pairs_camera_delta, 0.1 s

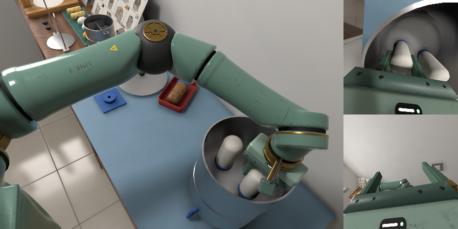R 201 47 58, 47 -63 62, 84 53 -9, 110. L 205 155 559, -6 61 79, -68 -61 41, 48. Base. Camera 737, 6 -61 -79

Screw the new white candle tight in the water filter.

R: position x=+1 y=+1 z=+0 | L: position x=+0 y=+1 z=+0 rotation rx=+0.0 ry=-0.9 rz=+0.1 grip=+14 | base forward=+0 left=+0 turn_left=+0.0
